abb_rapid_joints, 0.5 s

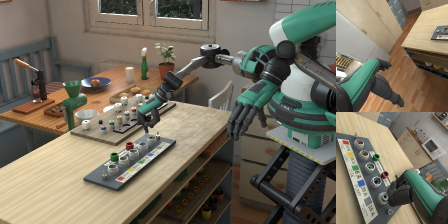R joints 71 89 -70 122 -126 69 -114, 465 -388 82, 0 0 -100, 91 -43 0, 0, tips 31 55 86, 17 53 126, 6 45 81, -10 41 78, -27 40 77. L joints 107 58 -67 122 79 -97 60, 443 171 298, 0 0 -100, -100 0 0, 96, tips 15 12 123, 21 -106 124, 4 -106 125, -13 -107 122, -28 -104 102. Torso joints 266. Base. Camera 1106 913 747, -45 -81 -38, -87 50 -2
T_ROB_R: MoveAbsJ [70.8,88.7,-69.7,122.1,-126.3,68.7,-114.0], vmax, fine, tool0;
T_ROB_R: g_MoveTo 0.0;
T_ROB_R: Set_thumb [31.2,54.8,86.1];
T_ROB_R: Set_index [16.9,53.3,126.2];
T_ROB_R: Set_middle [5.5,45.1,80.7];
T_ROB_R: Set_ring [-10.2,40.6,77.5];
T_ROB_R: Set_little [-27.2,39.9,76.5];
T_ROB_L: MoveAbsJ [107.1,58.0,-67.2,121.7,79.0,-97.4,60.3], vmax, fine, tool0;
T_ROB_L: g_MoveTo 96.0;
T_ROB_L: Set_thumb [15.1,12.0,123.1];
T_ROB_L: Set_index [21.1,-105.7,124.2];
T_ROB_L: Set_middle [4.0,-106.2,125.3];
T_ROB_L: Set_ring [-12.5,-106.9,121.5];
T_ROB_L: Set_little [-28.1,-104.4,102.2];
Set_torso [265.7];
Set_base [0.0,0.0,0.0];

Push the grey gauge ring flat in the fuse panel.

T_ROB_R: MoveAbsJ [69.4,89.4,-70.5,123.0,-127.8,67.3,-112.6], vmax, fine, tool0;
T_ROB_R: Set_thumb [22.0,44.5,81.7];
T_ROB_R: Set_index [16.9,48.5,124.8];
T_ROB_R: Set_middle [6.2,43.8,74.6];
T_ROB_R: Set_ring [-10.2,39.8,67.1];
T_ROB_R: Set_little [-21.9,38.7,59.5];
Set_base [0.1,0.0,0.0];
